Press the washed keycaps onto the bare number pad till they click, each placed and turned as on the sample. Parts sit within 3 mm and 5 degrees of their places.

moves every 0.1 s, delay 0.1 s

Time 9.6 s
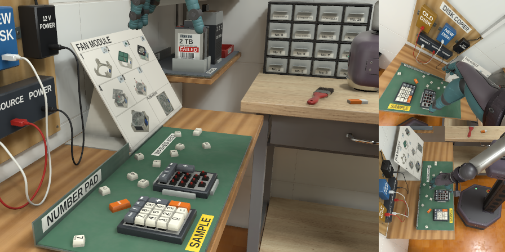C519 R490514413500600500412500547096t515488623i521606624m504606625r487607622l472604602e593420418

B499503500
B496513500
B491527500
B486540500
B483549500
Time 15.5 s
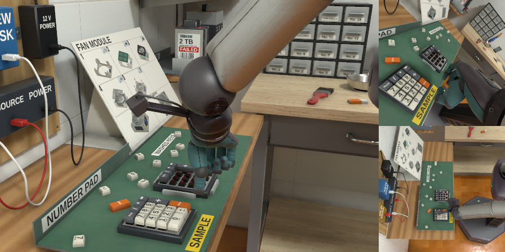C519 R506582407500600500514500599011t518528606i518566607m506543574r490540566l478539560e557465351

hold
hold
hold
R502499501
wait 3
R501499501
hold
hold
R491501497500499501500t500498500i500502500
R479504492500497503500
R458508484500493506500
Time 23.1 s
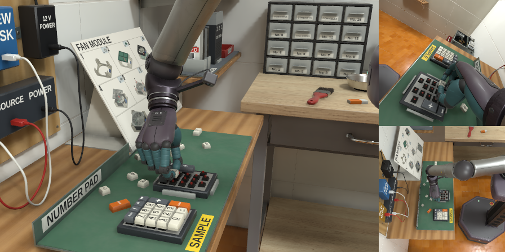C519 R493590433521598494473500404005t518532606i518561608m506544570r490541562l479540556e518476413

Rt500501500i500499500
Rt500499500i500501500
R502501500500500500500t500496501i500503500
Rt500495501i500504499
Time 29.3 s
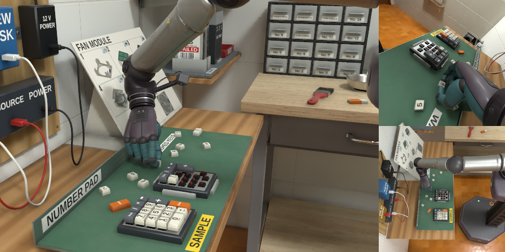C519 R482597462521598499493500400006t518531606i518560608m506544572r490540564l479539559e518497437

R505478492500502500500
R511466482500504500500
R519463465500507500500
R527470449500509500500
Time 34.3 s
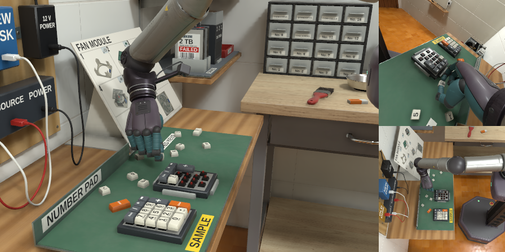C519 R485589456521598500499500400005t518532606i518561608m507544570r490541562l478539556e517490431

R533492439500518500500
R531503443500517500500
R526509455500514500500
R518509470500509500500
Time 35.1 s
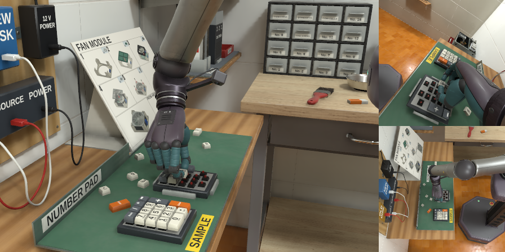C519 R497589432520598495475500403005t518532606i518561608m507544570r490541562l478539556e519473412

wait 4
R501503501499502500500
R501506501499503500500
R501509501500503500500
R501508501500502500500t500501500
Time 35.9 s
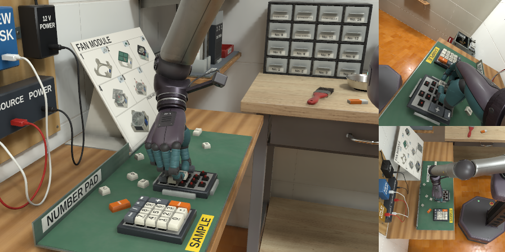C519 R497590432520598494473500404005t518532606i518561608m507544570r490541562l478539556e519473413

R501506500t500501500i500499500
Rt500499500i500501500
Rt500496501i500504500
R501500501t500495500i500505500
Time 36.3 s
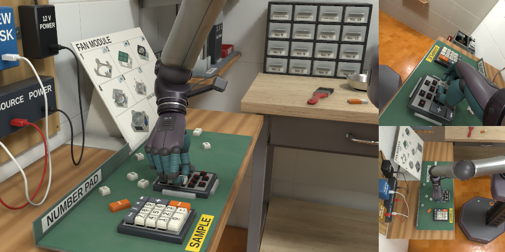C519 R497592432520598494472500404006t517531606i518561609m507544570r490541562l478539556e518475413

Rt500498500i499504500m500500501r500500501l500500501
Rm500500503r500500502l500500502
Ri500501499
Ri500500499m500500503r500500502l500500502
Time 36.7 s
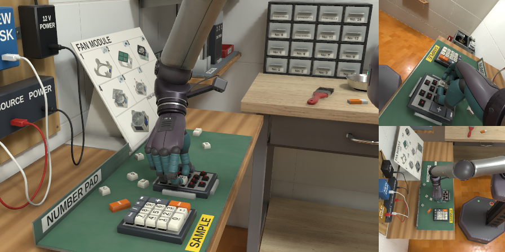C519 R497592432520598494472500404011t517528607i517566609m507544571r490541563l478539558e518475413

hold
Rr500500502l501500501
Rr500499501
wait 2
R501494500
R501489502502500502500m500500501
R502489509511499509500
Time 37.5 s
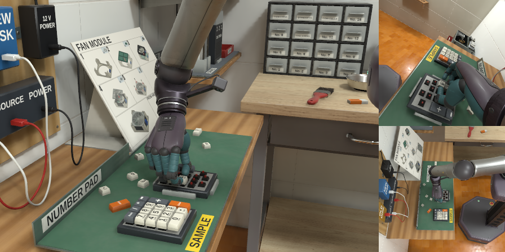C519 R497592432520598494472500404011t517529607i517566608m507544574r490540566l479539559e518475413

R503493516519498516500
R504498515518498516500
R504503511512499510500
R503511508
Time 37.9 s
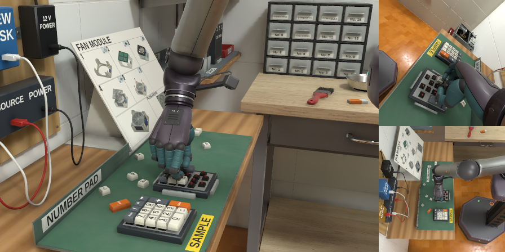C519 R497590436508599508472510404011t517529607i517566608m507544574r490540566l479539559e521468408

R502516506
R503516505
R503513504501500500500i499503504
Ri499505506
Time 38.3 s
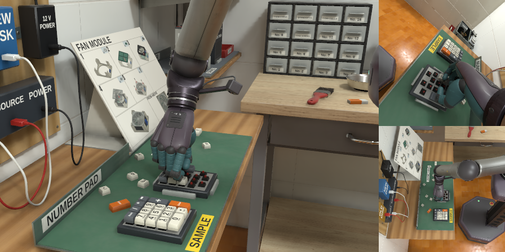C519 R497592437503599512472512405009t517529607i519562602m507544574r490540566l479539559e521469408

Ri498506508
Ri498507509
Ri498508510
R504509504i497509510
R503500502i497510511
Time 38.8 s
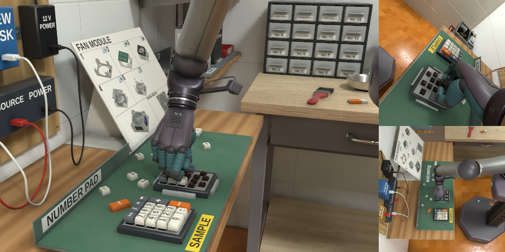C519 R497591437503599511472512405009t517529607i519562603m507544574r490540566l479539559e520469409

R502491501502501499500
R501488504502506499500i497510509
R499489511501513498500
R499491523499526497500i499506502
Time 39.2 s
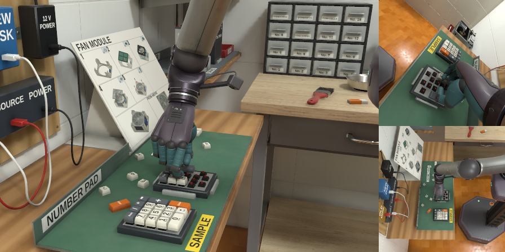C519 R497589438504599512469513406012t517529607i516569613m507544574r490540566l479539559e521467408

R498492535497537497500i500502499e498499520
R498494544496546497500i501495495e498500527
R497497548496550497500i502493495
R498499550495551497500i501494496
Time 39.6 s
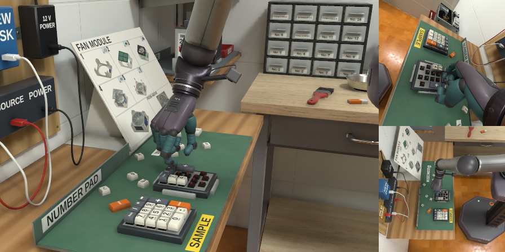C519 R496587448512599506436512424013t517529607i516570611m507544574r490540566l479539559e521465413

R498499550495551498500
R498499550494551499500i500499499
R499499550495552500500
R499500550495552501500e502499523
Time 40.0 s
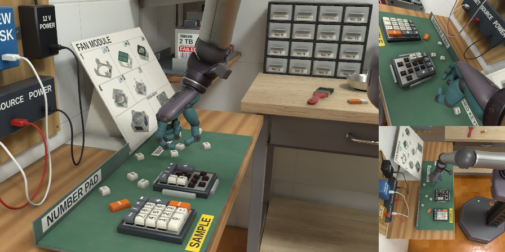C519 R495587464514599493405511469011t517529607i517566608m507544574r490540566l479539559e521465423

R500501550495552502500e502500521
R500505549495551503500e500505519
R501511547495549503500e499510519
R501519539496540503500
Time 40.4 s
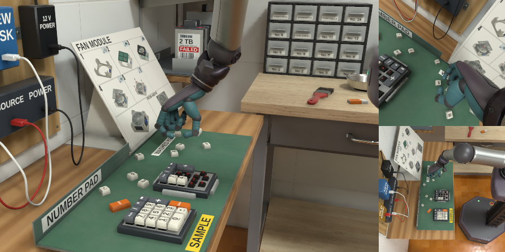C519 R495587477507598482402510518011t517529607i517566608m507544574r490540566l479539559e522465430

R501525529498530502500
R502525517499518501500
R501521508
R501514503
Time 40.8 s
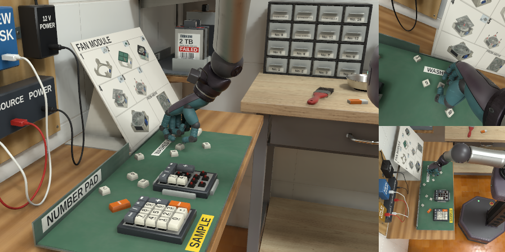C519 R494595488496597478416509554011t517529607i517566608m507544574r490540566l479539559e521471435

hold
hold
hold
hold
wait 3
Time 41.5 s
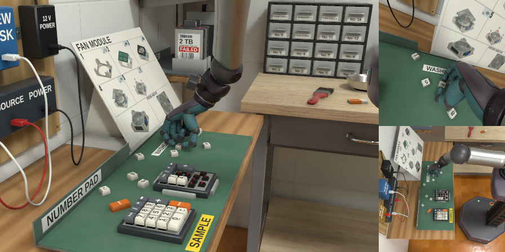C519 R494597488496597478417509555011t517529607i517566608m507544574r490540566l479539559e520474436

Rt500504500i501495500
hold
Rt500504500i501495500
Ri500495500
Rt500498499i500499499
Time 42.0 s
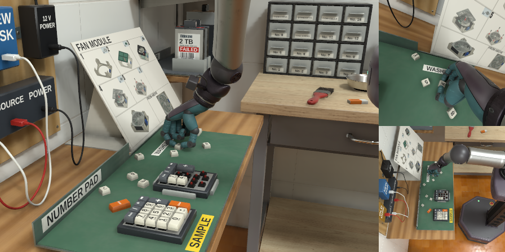C519 R494597488496597478417509555005t517532607i518561608m507544574r490540566l479539559e520474436

Rt500499499i500498499m500500498r500500498l500500499
R502498500t500502498i500497498m500500497l500500498
R501495500r500500497
R501486498500497501500m500500497r500501498l500500498
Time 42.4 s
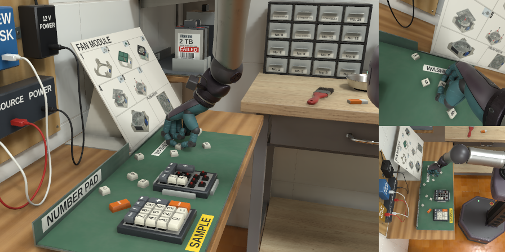C519 R494597488496597478417509555006t517531606i518560608m507544572r490540564l479539558e520474436

R501474493500491500500t500501500r500501498e505480494
R501466484500481500500e506476491
R501467473500468500500
R501474465500458500500
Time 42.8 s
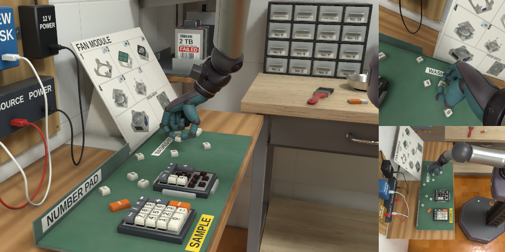C519 R494590485498598478411509545005t518532607i518560608m507544570r490541562l479539556e522469435

R502485459499452500500
R502492457499449500500
R502497457499448500500
R502499456500448500500e495509488
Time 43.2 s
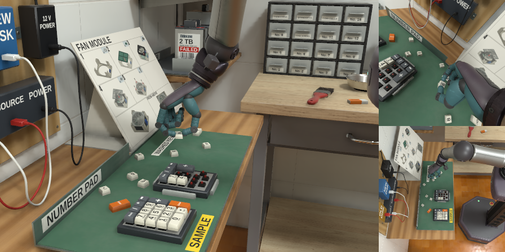C519 R494585473509598480400509496005t518532607i518560608m507544570r490541562l479539556e523465433

R502500456500448500500e494511483
R502500455499448500500e493513479
R502499455499448500500e494511478
R502502456499448500500
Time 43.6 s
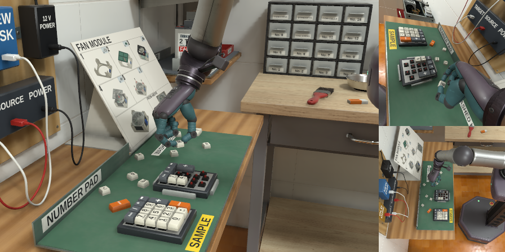C519 R495585459519598489419509442005t518532607i518560608m507544570r490541562l479539556e521467428

R503505457499449500500
R503509461500454500500
R503511469500463500500
R502510479500475500500
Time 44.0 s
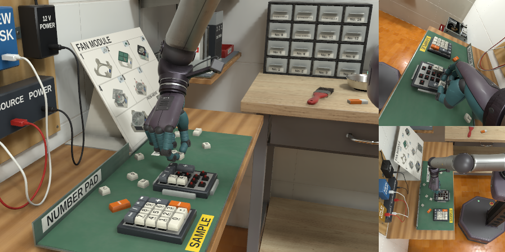C519 R495586447522598498455509411005t518532607i518560608m507544570r490541562l479539556e519471420

hold
hold
R501500499
hold
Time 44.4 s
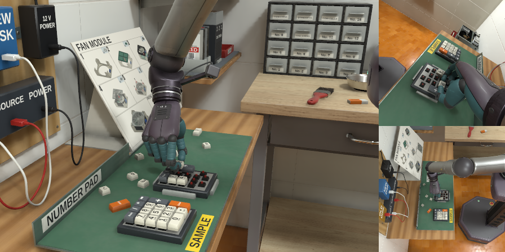C519 R496589442522597503476509403005t518532607i518560608m507544570r490541562l479539556e519474416

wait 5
R501502501
R501504501
R502506501
R502506501i500498499
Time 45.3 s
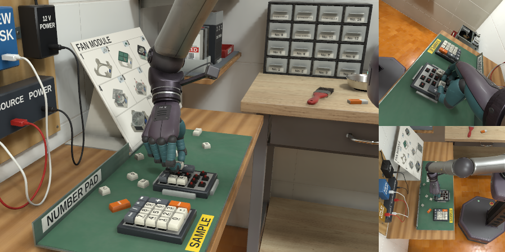C519 R495589442522597503476509403005t518532607i518560608m507544570r490541562l479539556e518474416

Ri500499500
Rt500499500i500501500
Rt500496501i500503500
R501500500t500495502i500505500
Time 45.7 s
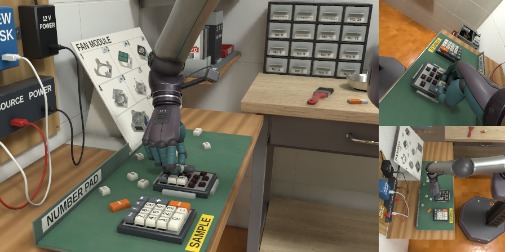C519 R496591442522597503476509403005t518532607i518561608m507544570r490541562l479539556e518475417

Rt500497500i499504500
Ri499503500
hold
hold
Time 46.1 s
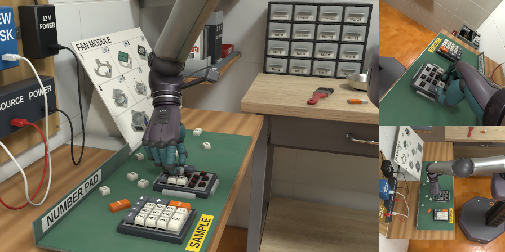C519 R496591442522598503476509403011t518528607i517565608m507544570r490541562l479539556e518475417

hold
R501497500i500501500
R501494502501500501500
R502494510505498510500i500502500
R503496518510497519500i500501500m500500502r500500502l500500502
R503500518510497519500m500500503
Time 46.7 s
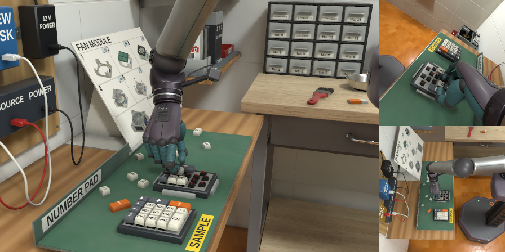C519 R495590444517598506476510403012t518528607i517566608m507544570r490541562l479539556e518474416

R503504513i500499500m500500504
R502510508t500501500r500500502l500500502
R502516506
R502516505
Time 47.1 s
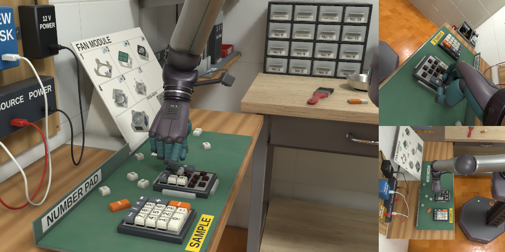C519 R495591448503599513477513404011t518528607i518564605m507544574r490541565l478539559e520469416

R503514504l501500500
Ri499505506
Ri498506508
Ri498507509
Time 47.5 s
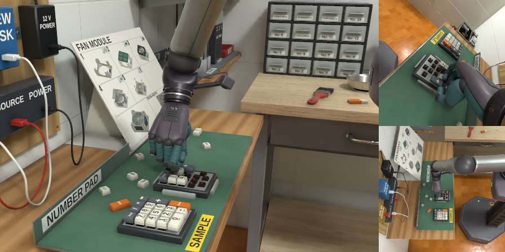C519 R495592448503599512477512404009t518529607i519562602m507544574r490541565l479539559e519471418

Ri498507510
R503510504i497508511
R503501502i497509511
R502492500502502499500i497510511
R501489502502507499500i497510509
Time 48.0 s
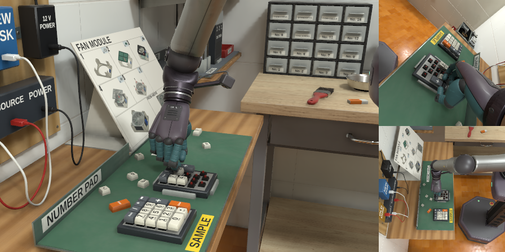C519 R495591448503599511477512404009t518529607i518563605m507544574r490541565l479539559e519470418

R499489504501515499500i498509506
R498490510499528498500i499507502
R498492516497539498500
R498494521496548498500i501496495
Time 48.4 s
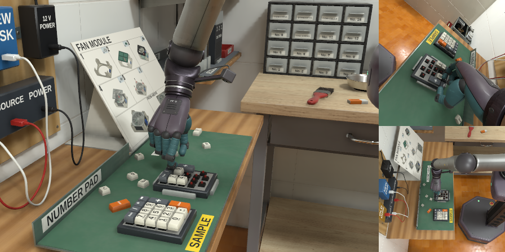C519 R495588449506599512464513408014t518529607i516572614m507544574r490541565l479539559e521467417

R498497523495552499500i502494495e503492513
R498498523495555500500i501494495
R498499523495555500500
R499499524495555501500
